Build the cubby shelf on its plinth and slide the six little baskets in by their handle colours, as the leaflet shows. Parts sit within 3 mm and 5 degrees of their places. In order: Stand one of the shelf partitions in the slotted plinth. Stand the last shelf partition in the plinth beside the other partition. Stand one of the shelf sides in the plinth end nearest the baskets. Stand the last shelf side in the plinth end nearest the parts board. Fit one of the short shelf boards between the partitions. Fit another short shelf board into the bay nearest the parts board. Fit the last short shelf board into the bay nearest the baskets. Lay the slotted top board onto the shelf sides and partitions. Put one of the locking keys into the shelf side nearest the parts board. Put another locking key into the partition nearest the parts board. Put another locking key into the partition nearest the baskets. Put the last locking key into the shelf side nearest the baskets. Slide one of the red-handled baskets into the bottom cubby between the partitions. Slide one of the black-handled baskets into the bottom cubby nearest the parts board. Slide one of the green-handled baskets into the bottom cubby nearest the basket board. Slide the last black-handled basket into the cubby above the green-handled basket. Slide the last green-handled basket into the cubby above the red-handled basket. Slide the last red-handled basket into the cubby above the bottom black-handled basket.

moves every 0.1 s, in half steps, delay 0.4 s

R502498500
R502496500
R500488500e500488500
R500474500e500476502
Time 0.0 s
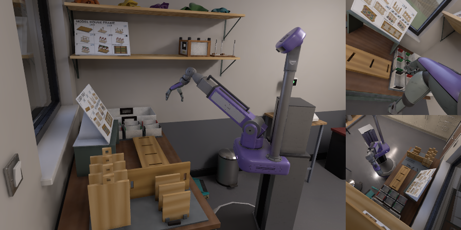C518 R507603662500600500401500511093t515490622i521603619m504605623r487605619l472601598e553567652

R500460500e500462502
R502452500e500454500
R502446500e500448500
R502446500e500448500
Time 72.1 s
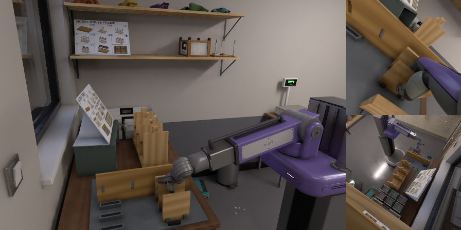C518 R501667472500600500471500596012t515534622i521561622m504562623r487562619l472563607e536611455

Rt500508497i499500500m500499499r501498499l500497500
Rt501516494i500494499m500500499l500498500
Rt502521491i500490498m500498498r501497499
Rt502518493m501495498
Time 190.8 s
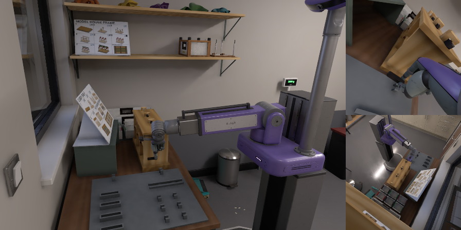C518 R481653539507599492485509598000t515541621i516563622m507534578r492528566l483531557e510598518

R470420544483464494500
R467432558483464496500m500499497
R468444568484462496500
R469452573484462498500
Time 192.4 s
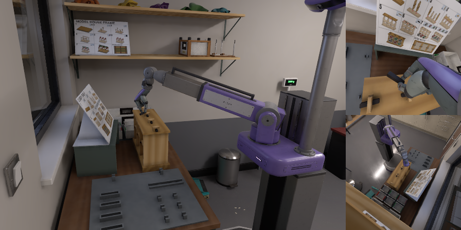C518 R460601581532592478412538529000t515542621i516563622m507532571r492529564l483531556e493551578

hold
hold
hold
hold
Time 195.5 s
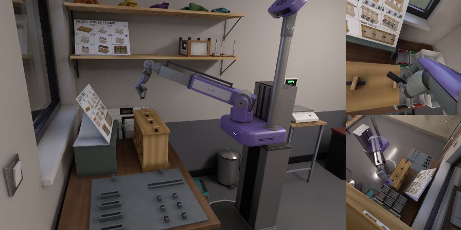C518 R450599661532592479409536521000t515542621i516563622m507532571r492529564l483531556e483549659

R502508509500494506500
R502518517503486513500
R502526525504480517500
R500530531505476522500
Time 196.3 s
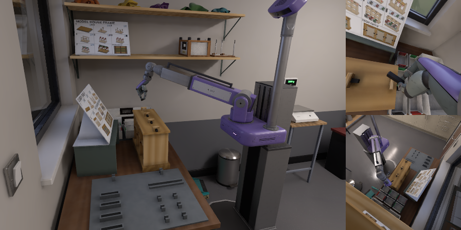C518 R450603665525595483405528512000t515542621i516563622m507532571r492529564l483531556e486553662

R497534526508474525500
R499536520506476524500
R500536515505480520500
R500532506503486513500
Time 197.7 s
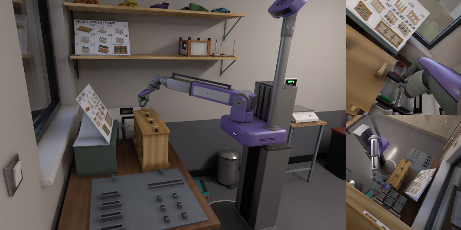C518 R447621676496600495403495476000t515542621i516563622m507532571r492529564l483531556e496574675

R504498484
R506498485
R504498491t503515494i502488497
hold
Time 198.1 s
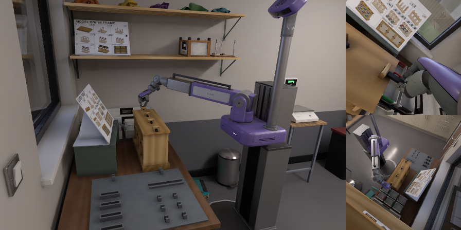C518 R448621674496600496403495476000t515541622i516562622m507532571r492529564l483531556e497575673

hold
R502498490
R505498481500500498500
R506498477503500497500
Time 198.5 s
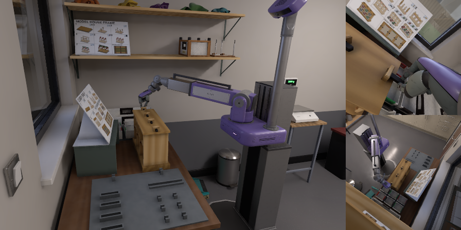C518 R448621671496600496403495476000t516540622i516562622m507532571r492529564l483531556e498575670

R508498477503498495500
R506498477
R505498479501500496500
R503498486
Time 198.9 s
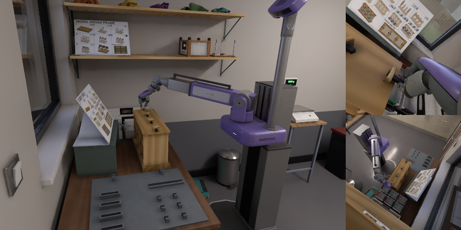C518 R449621669497600497403496476000t516540622i516562622m507532571r492529564l483531556e498575669

hold
hold
hold
Rt501508497i501494499r500500499
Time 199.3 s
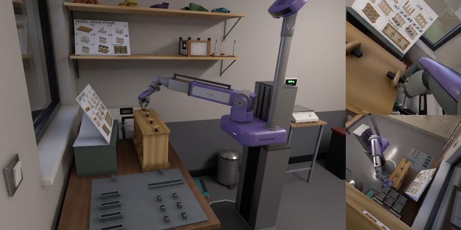C518 R450621665500600498403499476000t516540622i516562622m507532571r492529564l483531556e498574664

Rt500501500i500501500r500501500
Rt500499500r499500500
Rr500500499
Rt500499500i500501500r500500499
hold
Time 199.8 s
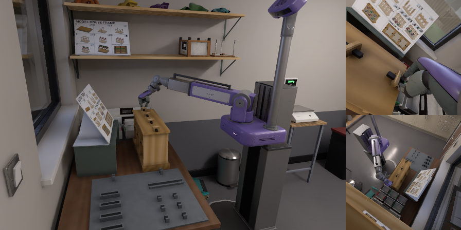C518 R450621665500600498403499476000t516540622i516563622m507532571r492529564l483531556e498573664

Rt500495499i499505500m500500501r500500501l500500501
Rt500489499i499507500m500500503r499500503l500500502
Rm500502510r499501510l500500508
Ri500502500m500501507l500500508
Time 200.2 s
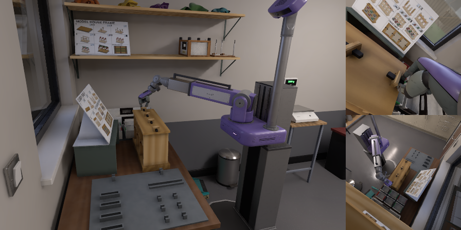C518 R450621665500600498403499476000t516538622i516564623m507532570r493529564l483531556e498574664

Rt499497500i500499500l500501509
R502486499i500497500m500501506r500501503
R502462499r500501503l500501505
R502446499m500501505l500501502
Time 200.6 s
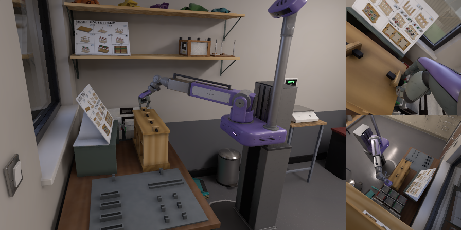C518 R450621665500600498403499476008t516529622i515571623m507533577r492529571l483530561e498574664

R500444500m499501503r500501501l500501502
R500460500m499501502l500501502
R500478500m500501502
Rm500502502
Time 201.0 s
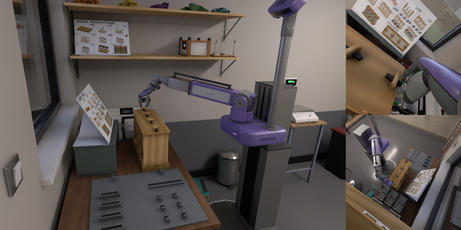C518 R450616664500600498403499476009t515527622i515568623m507534583r492531577l483531568e499571664

Rm500501501
hold
hold
Rt500496501i500506500m500502503
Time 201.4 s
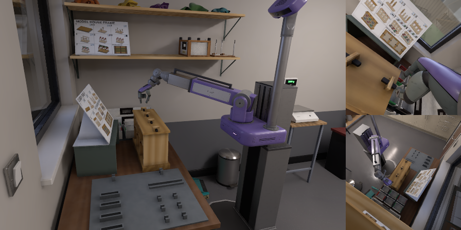C518 R450610664500600498403499476010t515527622i515568623m506535586r492532578l482532570e498564664

Rt500485503i501517500m499513519
Rt500475502i504526499m498539534
Rt500469499i507526497m499559530
Ri506520496m501549517
Rt500487498i505511497m502532503
Rm502514499
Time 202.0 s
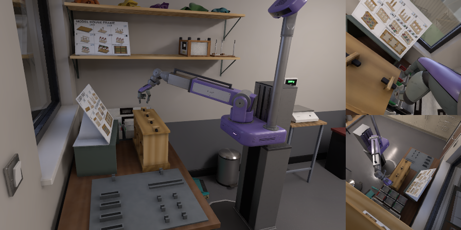C518 R450610664500600498403499476028t515518624i516579623m505543599r492532578l482532570e498564664

hold
R502500500500502500500t500501500i500498501m500500499
R506502508498510500500t500505500i500495502m500495500
R511506515497520497500t500509500i500492502m500491500
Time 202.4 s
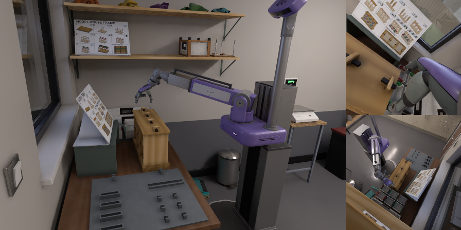C518 R450610664500600498403499476093t515491622i523603619m506601624r492532578l482532570e498564664

R514508524493530496500t500510499i500491502m500489500
R515512529491536496500t500511500i500491502m500489500
R517514531491538494500t500511500i500493502m500489500
R517514531493538494500t500510500i500492501m500489500
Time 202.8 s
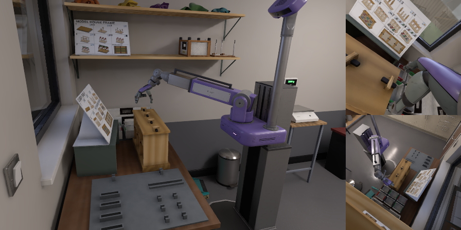C518 R451610666500600497402500480092t515494622i524600620m507601623r492532578l482532570e499564664

R517512531493540494500t500509500i500491500m500489500
R517512531493540496500t500507500i500490500m500489500
R517514531491538496500t500505500i500489500m500489500
R517514531491538496500t500505500i500489500m500489500
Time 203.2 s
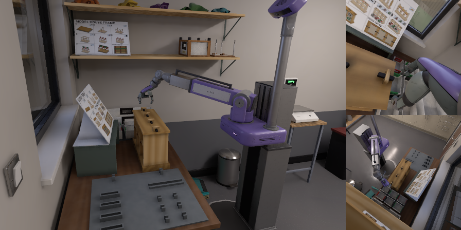C518 R454613671503600491400503505066t515507622i524590623m507587623r492532578l482532570e502566665

R516514533493540496500t500506500i500489500m500490500
R516516533493540496500t500507500i500489500m500495500
R517516531491538496500t500507500i500495500m500496500
R517518531491538496500t500508500i500496500
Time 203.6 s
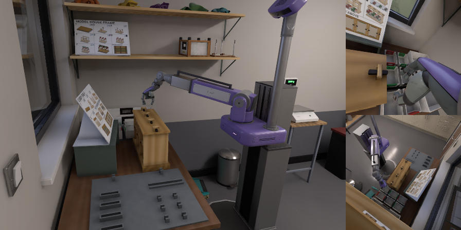C518 R457616678503599484406508532044t515516622i524577623m507573623r492532578l482532570e504568667

R517518531493540494500t500505500m500499500
R516518533493540494500t500505500
R514518533493538496500t500502499i500498499m500499499
R515518531491538496500t500507498i499496499m500496499r500499498l500500499
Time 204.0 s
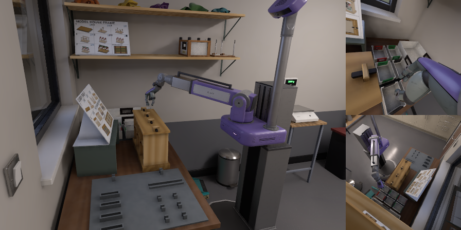C518 R460619684500597477418513556027t515524622i524566623m506565623r492532578l482532570e506570669

R515518529491540496500t500501500i500501500m499500500r500499500l500500501
R515520531493540496500t500505499i500499500m500498500r500499499l501500500
R515522531493540496500t501509497i500496499m500496498r500499496l501499497
R515522531493538496500t500499500i500501500m500502500r499500500l500500501
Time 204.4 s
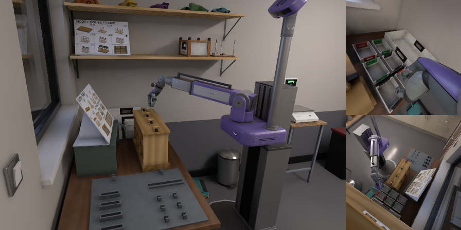C518 R463624691496596472438520576019t515529622i524563623m506563622r492532578l482532570e506573672

R513520528493538496500t499496502
R511522528493540496500r500501502
R511524528493540496500m500501501
R512524526493538496500
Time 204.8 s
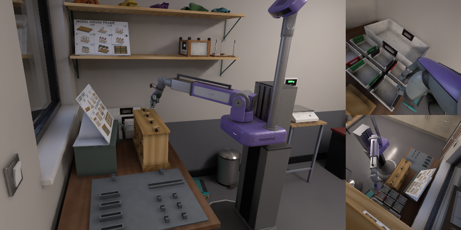C518 R465628697490594468462526589008t516537620i523560622m506560621r492531576l483531568e505576675

R512522526495538497500
R512524526495540495500
R512526526493540494500
R510526525493540494500
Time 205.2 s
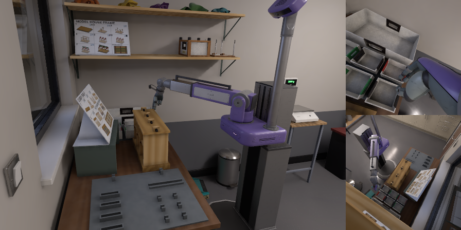C518 R467633703483593466489532594018t515531622i524564623m506564623r491532579l482532570e503579679

R508526525493540496500
R508526525495540497500
R509526523495540497500
R509526521495540495500
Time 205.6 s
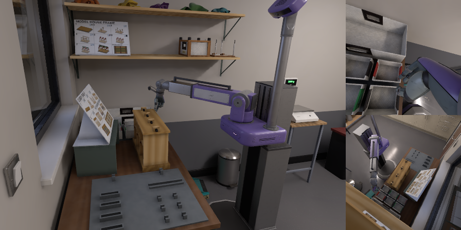C518 R469638709477592468516537592018t515531622i524564623m506564623r492532579l482532570e501583683

R507526520493538494500
R505526520495538495500
R506526518495540497500
R506526516495540497500
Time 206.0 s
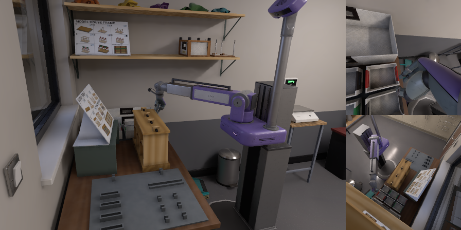C518 R470644714470591471542540581018t515531622i524564623m506564623r492532579l482532570e498587688

R506526516495540495500
R504526516495540495500
R504526516495538495500
R503530513495538495500
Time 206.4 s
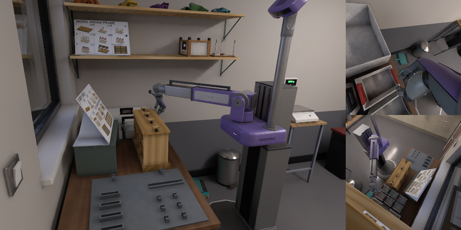C518 R471650718465591477564541564018t515531622i524564623m506564623r492532579l482532570e494591693

R504530509495532497500
R503528505497524497500
R501516502
R500506500500504500500
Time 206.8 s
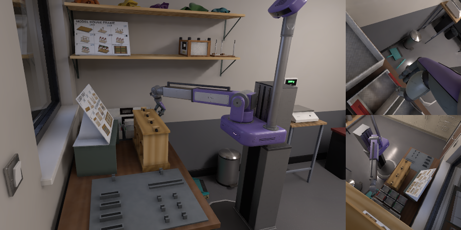C518 R472656722463592484581540543018t515531622i524564623m506564623r492532579l482532570e490596699

hold
hold
R500518498
R500536498t500504500m500498500
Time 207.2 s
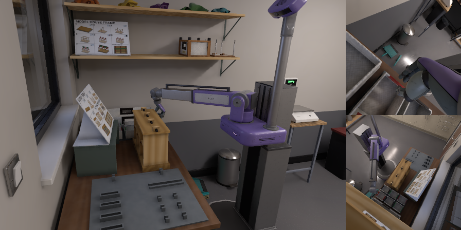C518 R472661723463592487587539530018t515531622i524564623m506564623r492532579l482532570e488601702

R500542498t500507500i500497500m500495500
R500534498m500495500
R500520498t500506500i500497500m500495500
Rt500505500i500497500m500495500
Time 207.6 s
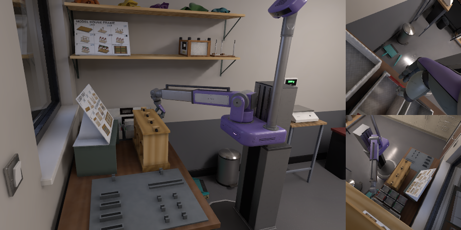C518 R472663723462592487587540529018t515531622i524564623m506564623r492532579l482532570e488602702

Rt500505500i500496499m500495500
Rt500500499i500495499m500499500
Rt500500499
Ri500499500
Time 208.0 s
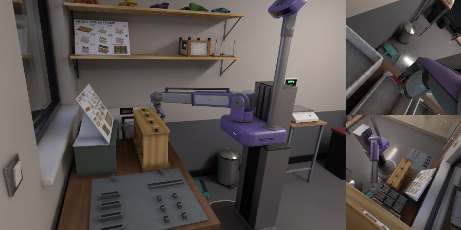C518 R472670723462592487587540530006t515538623i524561623m506558623r492532579l482532570e487609702

Rt501507498m500496499r500500499
Rt502514495i499497499m500493497r500499496l501500498
Rt502520491i498493498m499490495l502499496
Ri498492498m499489495r500499496
Rt502518492r500499496l502499496
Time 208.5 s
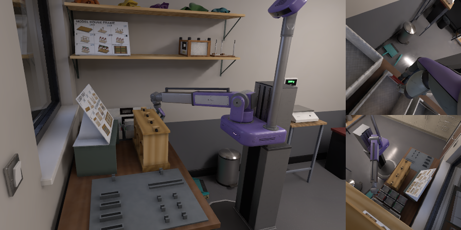C518 R472669723462592487587540530004t515538622i524557622m506557623r492532578l482532570e487609702

Rr500499496l501499496
Rr500499496l501499496
Rm499491496r500499496l501499496
Rr500499496l501500497
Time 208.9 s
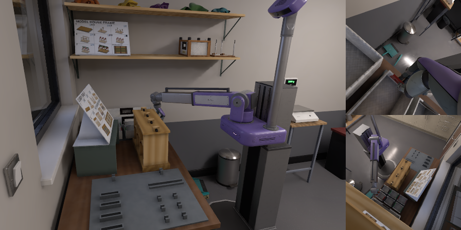C518 R472669723463592487587540530000t515540622i523556622m506555623r492531575l483531566e487609702

R504486501r500499496
R507464504m500491495r500499496l500501498
R518438509
R535422515500502500500t501518492r500500496l500501499
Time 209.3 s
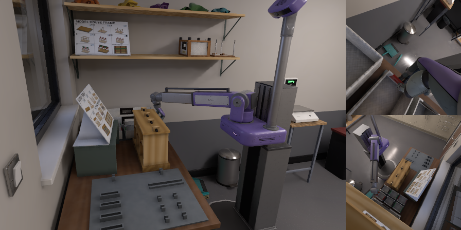C518 R472669723463592487587540530000t515540622i523556621m506555623r492529570l484529561e487609702

R555418510
R570426493
R579440473r500500497l500500499
R583456457500498500500
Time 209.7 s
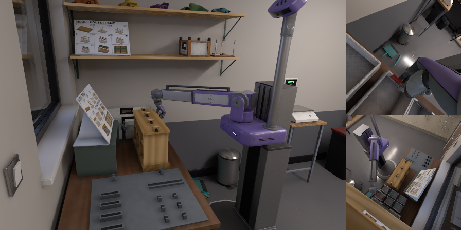C518 R474661724463592487587540530000t515540622i523556621m507555623r492528567l483530558e489603703

R575472455
R561482462
R539488477
R518494488
